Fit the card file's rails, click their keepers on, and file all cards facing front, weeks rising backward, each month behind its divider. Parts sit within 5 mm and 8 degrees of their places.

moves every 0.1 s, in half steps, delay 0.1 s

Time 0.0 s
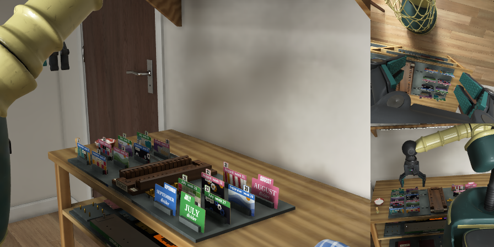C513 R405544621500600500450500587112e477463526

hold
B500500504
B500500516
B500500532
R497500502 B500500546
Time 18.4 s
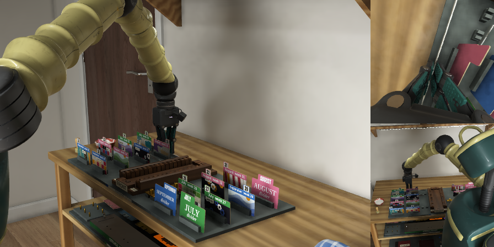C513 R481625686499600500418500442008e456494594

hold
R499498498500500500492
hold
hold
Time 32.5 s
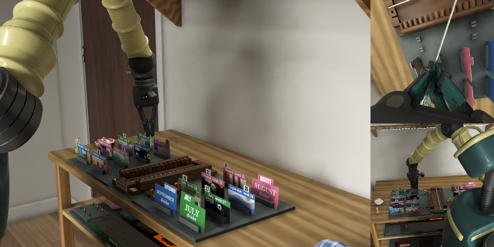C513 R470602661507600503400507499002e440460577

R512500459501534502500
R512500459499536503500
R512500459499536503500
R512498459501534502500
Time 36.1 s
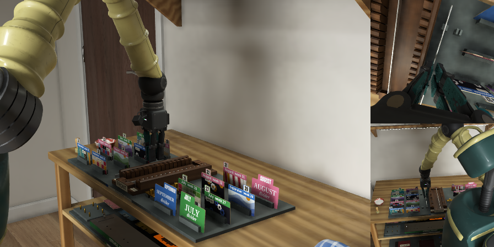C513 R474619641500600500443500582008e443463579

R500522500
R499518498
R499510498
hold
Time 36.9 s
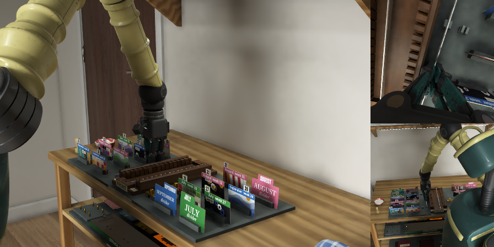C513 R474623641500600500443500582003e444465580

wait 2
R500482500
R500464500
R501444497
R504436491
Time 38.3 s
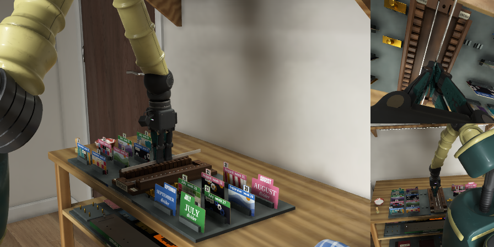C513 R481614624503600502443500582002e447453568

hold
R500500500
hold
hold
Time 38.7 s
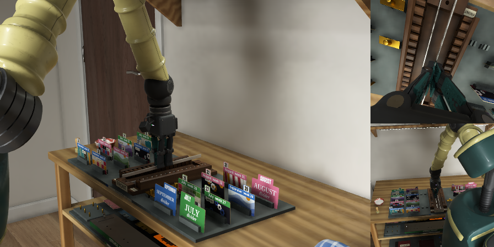C513 R482616623503600502443500582002e448455570

R499504503
R499510503
R502510499
R502506496
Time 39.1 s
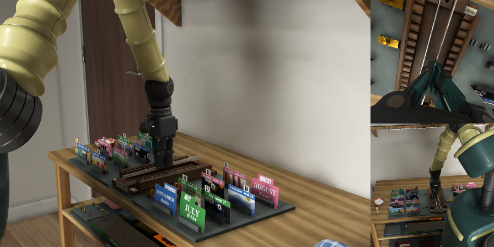C513 R482618624503600502443500582002e448456571

R498504497
R493506497
R496508500498498501500
R498508501498500504500
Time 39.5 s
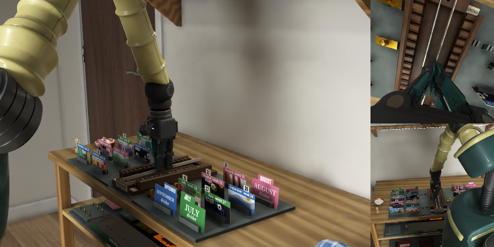C513 R481619623503600502443500582002e449457571

R499504503
R499502503
R500500500
R501500497500500500500
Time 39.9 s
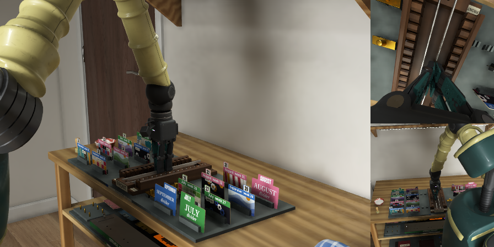C513 R481620624501600501443500582002e450458572

R502500496
R502500496
R502502499498500501500
R500506500
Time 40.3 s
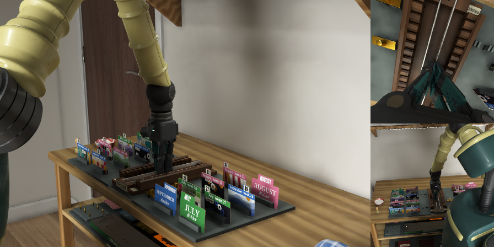C513 R481621623501600501443500582002e451458571

R500506500498500501500
R500506500
hold
hold
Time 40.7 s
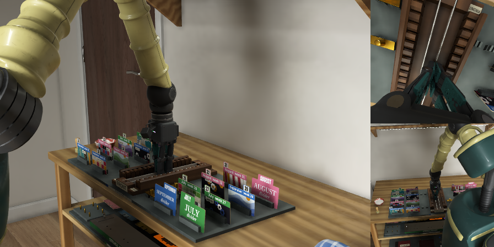C513 R481622623500600500443500582002e451459572

R500502500500500500514
R500502500500500500503
hold
hold
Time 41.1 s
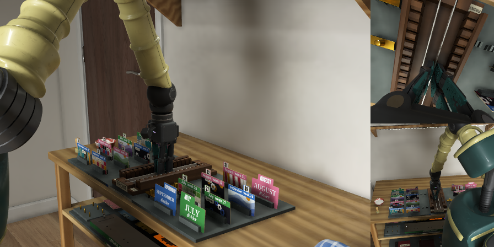C513 R481622623500600500443500582008e452459572

R498496501
R500484500
R500470496
R499462472
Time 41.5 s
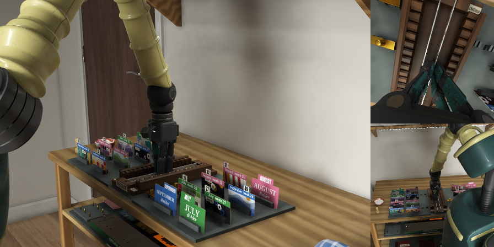C513 R482620623500600500443500582008e451457570

R498462444500500500514
R500472422
R498484408
R496492405
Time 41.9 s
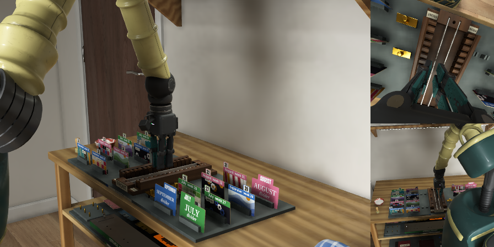C513 R481613612500600500443500582021e451450563

R498496408
R499504420
R500508436
R498510463
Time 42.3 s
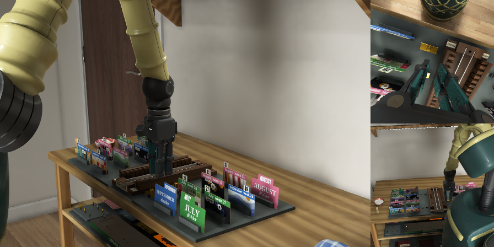C513 R481613591500600501443500582022e456443552

R499510487
R501506497
hold
R500500500
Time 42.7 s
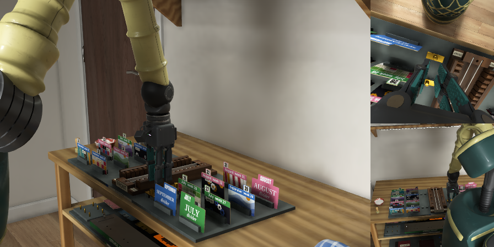C513 R481614588500600500443500582022e457444552

hold
R497502499
R491510494
R485518488
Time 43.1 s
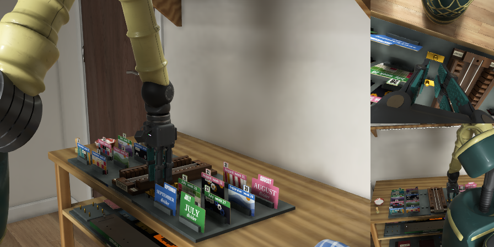C513 R481615587500600500443500582022e456444553

R487526491
R493528497
R497522499
R499514498
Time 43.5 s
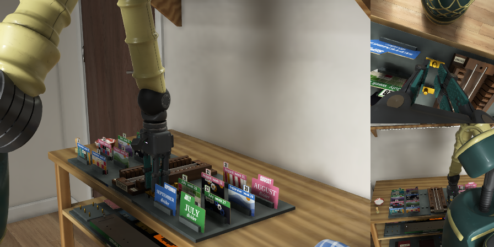C513 R478621586500600500443500582022e458448557

R499506498
hold
hold
R500500500500500500485
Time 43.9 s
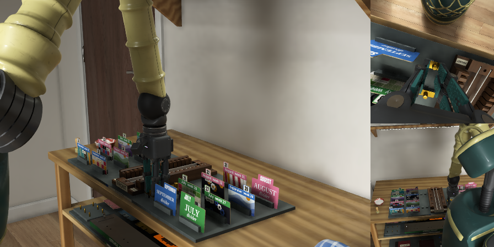C513 R478622585500600500443500582022e459449557

hold
hold
hold
hold
R498498501500500500495
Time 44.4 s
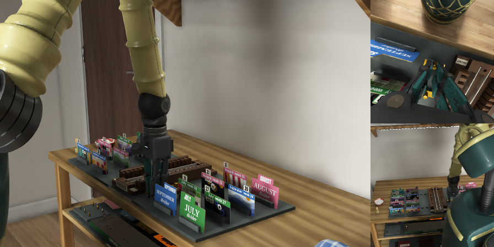C513 R478622585500600500443500582011e459449557

hold
R500500500
hold
R500498500
R500484500
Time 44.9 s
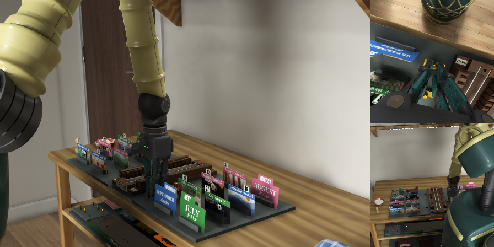C513 R478622586500600500443500582011e459449557

R498466501
R495450503
R488442508
R470458527
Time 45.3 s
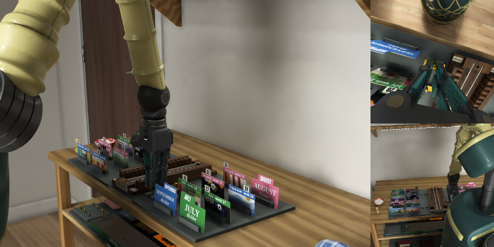C513 R478614586500600500443500582011e453441551

R447482548
R437502561
R436512563
R444520550
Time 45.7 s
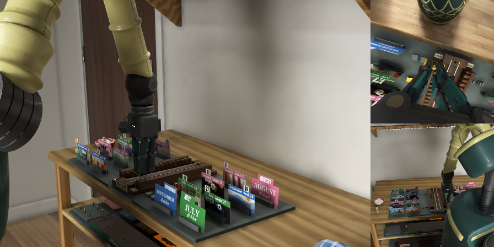C513 R466610597500600499443501582011e440442558

R457522537
R477520520
R491514508
hold
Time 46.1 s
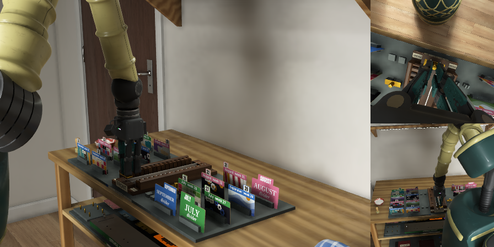C513 R459615604500600499443501582011e437446563

hold
hold
R500500500
hold
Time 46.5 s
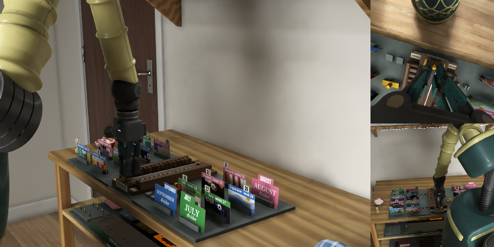C513 R459615604500600500443500582011e438446563

R500504500
R500508500
R500512500
R500512500
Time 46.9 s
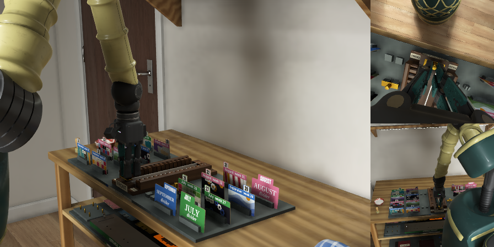C513 R459617604500600500443500582011e438446564

R500514500
R500514500
hold
R500508500
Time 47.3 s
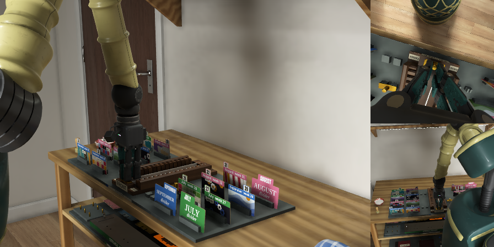C513 R459619604500600500443500582011e439448565

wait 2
R500502500
R500498500
R500496500
hold
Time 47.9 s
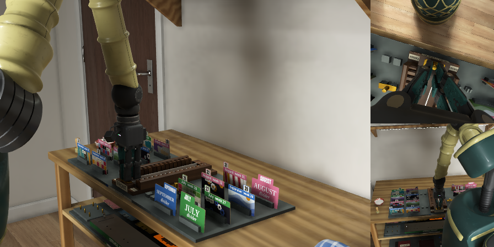C513 R458619604500600500443500582011e439448565

hold
R500500500
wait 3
R500500500500500500514
R500500500500500500513
hold
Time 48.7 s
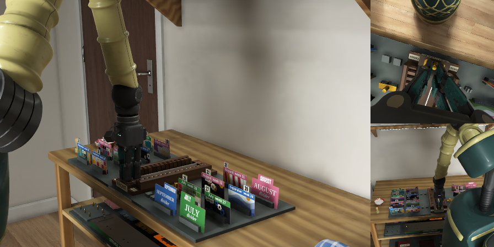C513 R459619604500600500443500582021e439448565

hold
R499492498
R500474500
R512456500
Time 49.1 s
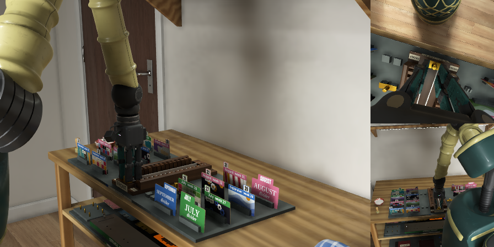C513 R459617604500600500443500582024e438446564

R539450494
R566460491500500500503
R588484489500500500503
R600504489500500500496
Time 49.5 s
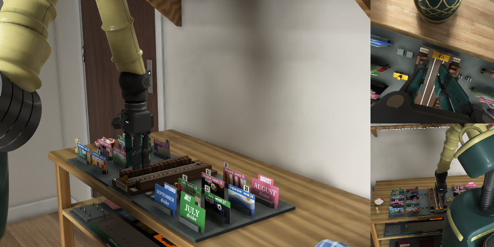C513 R467608603500600500443500582026e441442557

R601514490
R595518489
R583520489
R561520492
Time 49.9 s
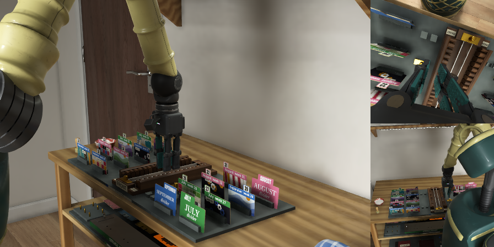C513 R489611600499600500443499582022e457446554

R531518497
R512512500
hold
hold
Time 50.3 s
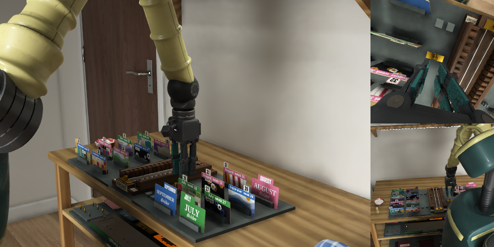C513 R498614599500600500443500582022e464449555

hold
hold
R490510495
R484520489
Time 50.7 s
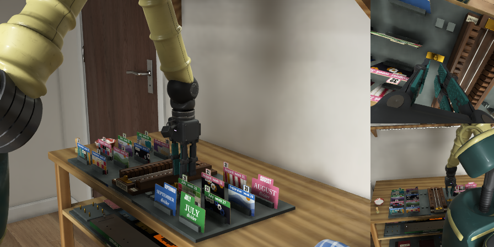C513 R497615599500600500443500582022e464450556

R486528490
R492528495
R496524498
R499516498
